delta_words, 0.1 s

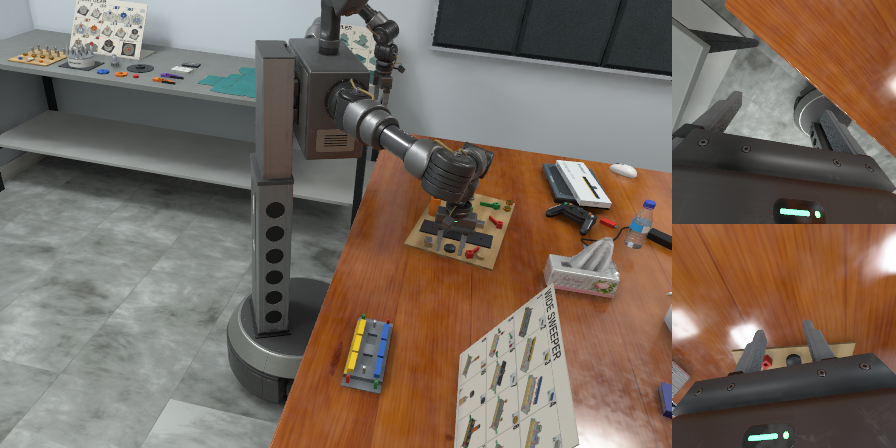R 392 887 1335, -1 100 0, -96 0 26, 52. L 240 782 2244, 0 100 0, 23 0 -97, 110. Base. Camera 975, 4 53 85, 100 -7 0

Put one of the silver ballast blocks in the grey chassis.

R right 28 away 47 cw 1 L right 0 tipaway 0 B500500500
